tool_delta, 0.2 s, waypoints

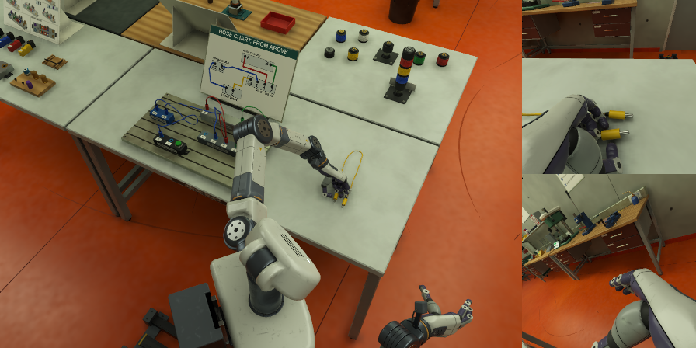R 445 1164 491, 32 38 87, 93 6 -36, 96, tips 15 -12 123, 21 106 124, 4 106 125, -13 107 122, -28 104 102. L 227 1403 984, -2 86 -51, -100 0 4, 12, tips 17 -27 106, 17 -66 108, 6 -43 74, -10 -40 66, -21 -39 59. Base. Camera 1400, -3 78 62, 100 4 0

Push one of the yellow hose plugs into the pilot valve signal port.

R500500501 L499500502500500500493t500495500i501505500m500499499r500500500l500500500
